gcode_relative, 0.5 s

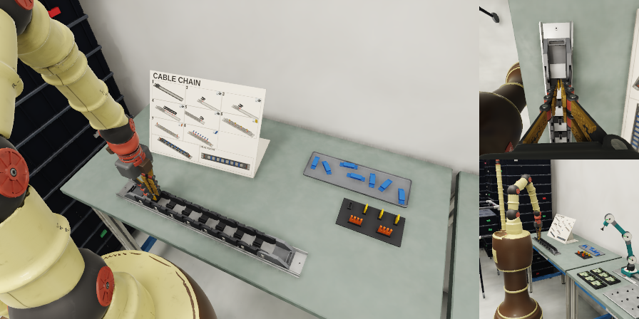R 381 241 57, 1 -1 -100, 100 0 1, 8. Base. Camera 37 -313 824, 56 35 -75, 45 -89 -8

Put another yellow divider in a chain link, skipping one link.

G91 G1 X39.0 Y-107.1 Z26.4 A0.0 B0.3 C8.5 S22.0
